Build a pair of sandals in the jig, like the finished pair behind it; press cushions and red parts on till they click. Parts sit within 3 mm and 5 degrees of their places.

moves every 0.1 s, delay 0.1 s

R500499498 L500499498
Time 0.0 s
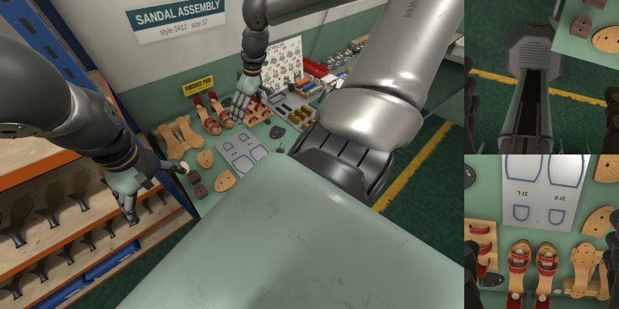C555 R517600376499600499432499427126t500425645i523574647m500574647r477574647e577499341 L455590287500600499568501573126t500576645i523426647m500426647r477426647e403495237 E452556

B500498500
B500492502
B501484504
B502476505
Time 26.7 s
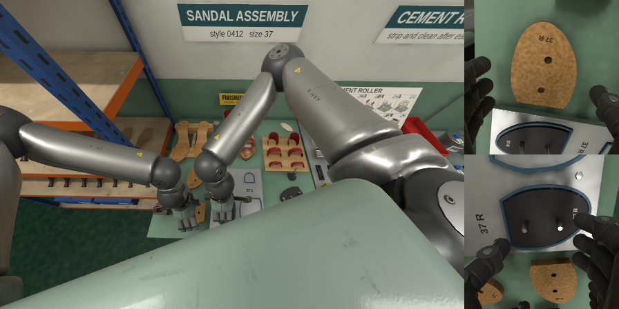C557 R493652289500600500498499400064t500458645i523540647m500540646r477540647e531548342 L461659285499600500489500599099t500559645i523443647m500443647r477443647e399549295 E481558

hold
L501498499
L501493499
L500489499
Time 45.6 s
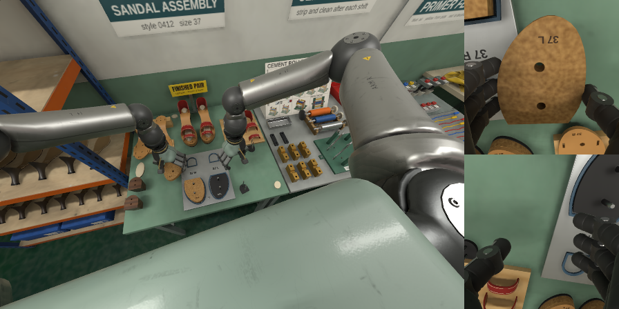C557 R503646339499600499410499456064t500459645i523539646m500541647r477539646e569544343 L436657335500600500400500497080t500549645i523453647m500450646r477452647e390548288 E481558

R517496518500535499500e514499497 L537489488500498500500
R516497518500535499500 L536491487
R515497519500534499500 L536491488500498500500
R516498519500535499500 L536492487
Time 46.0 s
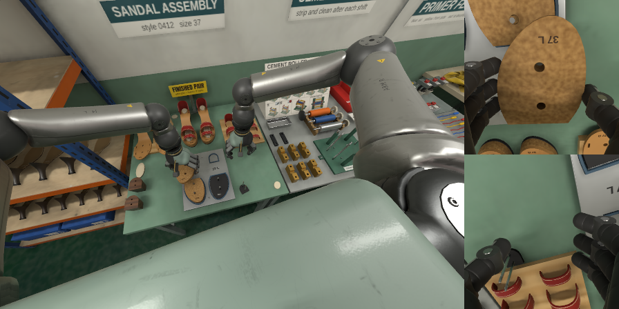C557 R510646347499600499400499507064t500459645i523539646m500541647r477539646e577545342 L451653330500600500400500495080t500549645i523453647m500450646r477452647e396548292 E481558

R516497519501535500500 L537492488500498500500
R516498518501535500500 L537493487500498500500
R516498518500534499500e508500498 L537494487500498500500e525499512
R516499518500535499500 L535495487
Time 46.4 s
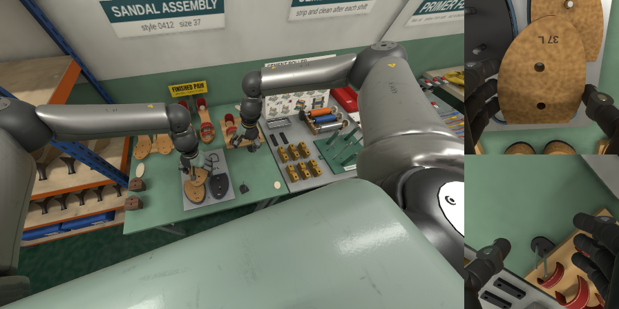C557 R517645356499600499418500557064t500459645i523539646m500541647r477539646e583547340 L467650325500600500400500492080t500549645i523453647m500450646r477452647e404549297 E481558

R515500518501535499500 L534497488500498500500
R515502518501533499500 L531499489e526498510
R515504517500532500500 L528501490500499499500
R511506513500526500500 L521504492500499499500e520497507
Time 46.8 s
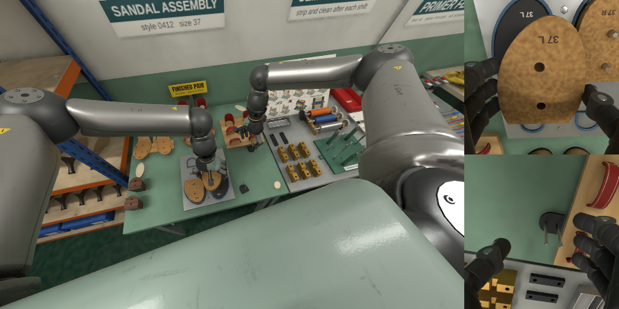C557 R524646365500600499456501590064t500459645i523539646m500541647r477539646e587548338 L481649320499600500401499489080t500549645i523453647m500450646r477452647e416548302 E481558

R508508509501519500500 L515506494500499500500
R503505504501509499500 L508504497
hold
R499499498500500500500
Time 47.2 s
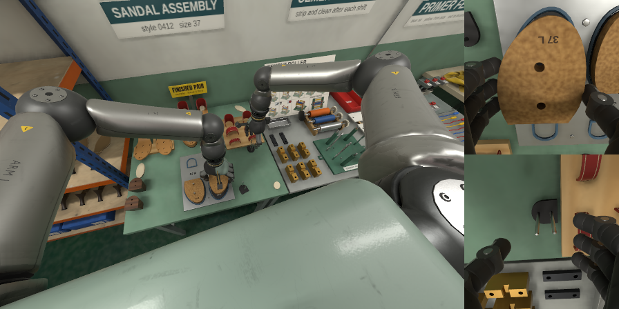C557 R527649368500600499478501597064t500459645i523539646m500541647r477539646e587551338 L487653318499600500401499488080t500549645i523453647m500450646r477452647e422549304 E481558

R499499498
hold
hold
L499499498
R498498498
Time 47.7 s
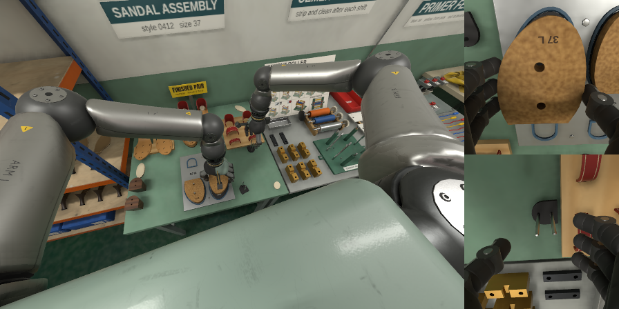C557 R527649368500600499478501597064t500459645i523539646m500541647r477539646e588551338 L487652318500600500401500488080t500549645i523453647m500450646r477452647e423549304 E481558

R498498498
hold
hold
L498504498
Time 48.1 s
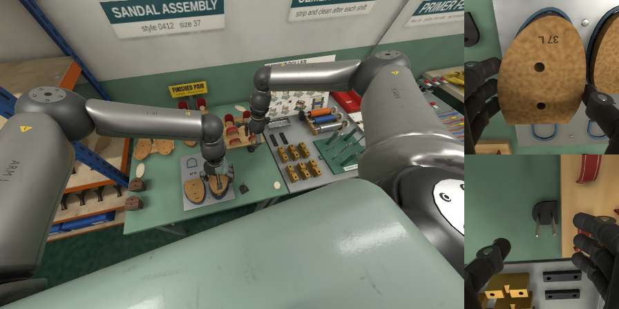C557 R527649368500600499478501597064t500459645i523539646m500541647r477539646e588550338 L487652318500600500401500488080t500549645i523453647m500450646r477452647e422549304 E481558

L498509498
L498511498
L498510498
L499508499501501499500
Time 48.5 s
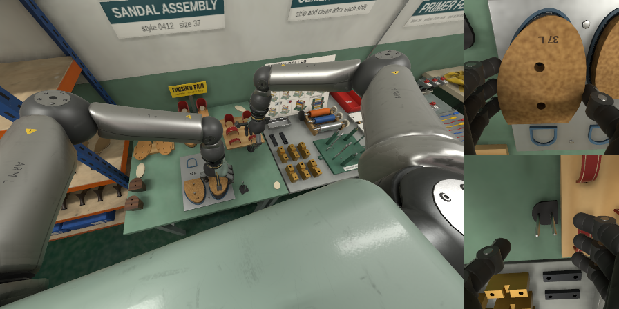C557 R527649368500600499478501597064t500459645i523539646m500541647r477539646e587550338 L486656318499600500401499488080t500549645i523453647m500450646r477452647e422551304 E481558

L499505499
L499504499
L499505499
L500505498
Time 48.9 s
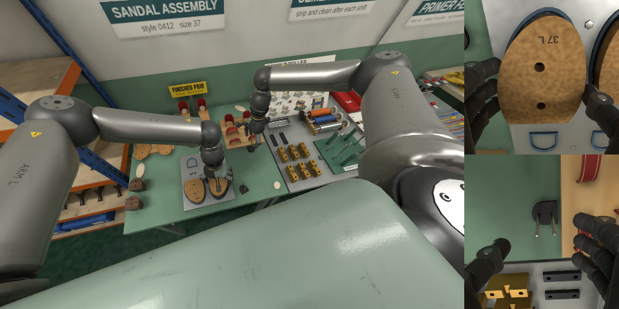C557 R527649368500600499478501597064t500459645i523539646m500541647r477539646e588550338 L486659318500600500401500489080t500549645i523453647m500450646r477452647e422553304 E481558

L500505498
L499503499
L499501499
hold
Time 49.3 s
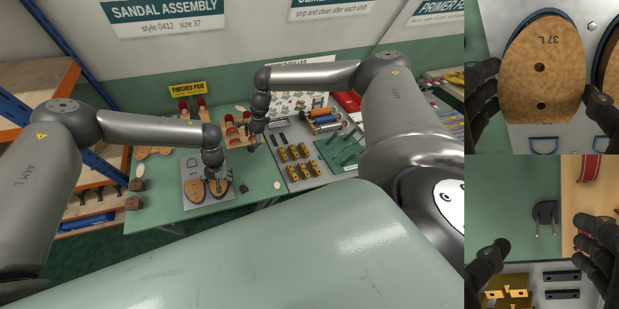C557 R527649368500600499478501597064t500459645i523539646m500541647r477539646e587550338 L486661318500600500401500489080t500549645i523454647m500451646r477452647e422554304 E481558

hold
R499503500501500500500t500502500i500498501m500498500r500498501 L500505498
R498507501t500505500i500495501m500495500r500495501 L500511498
R499507501t500509499i500491500m500492499r500491500 L499510499
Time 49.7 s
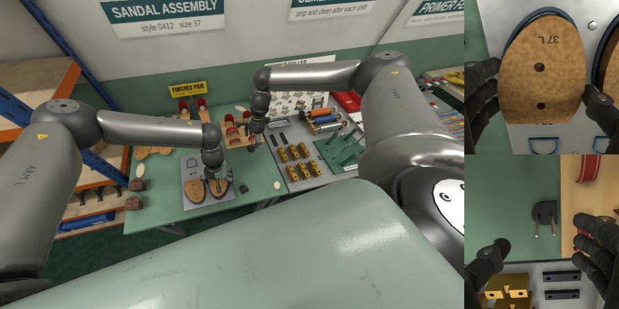C557 R527650369499600499478501597064t500459645i523539646m500540647r477539646e587551338 L486662318500600500401500489080t500549645i523454647m500451646r477452647e422555304 E481558

R499506501t500505500i500495500m500494500r500495500 L499506500
R499509500t500505500i500495500m500495500r500495500 L499503499
R499512499t500505500i500496500m500495500r500496500
R499512498t500503500i500499500m500499500r500498500
